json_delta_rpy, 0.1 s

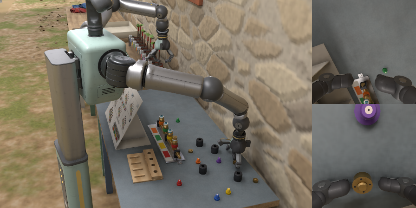R 601 -350 2, 1 3 -100, 46 89 3, 33, tips 0 -26 129, 23 102 129, 0 25 131, -23 101 131. L 557 339 310, 1 -1 -100, 81 -58 1, 24, tips 0 22 129, 23 -102 129, 0 -20 130, -23 -102 129. Base. Camera -346 -1374 1006, 40 80 -45, 89 -45 0

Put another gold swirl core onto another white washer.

{"right": {"grip": 0.23, "thumb": {"thumb_x": 0.0, "thumb_y": 3.4, "thumb_z": -0.1}, "middle": {"middle_x": 0.0, "middle_y": -2.6, "middle_z": 0.0}, "ring": {"ring_x": 0.0, "ring_y": -1.0, "ring_z": 0.9}}}
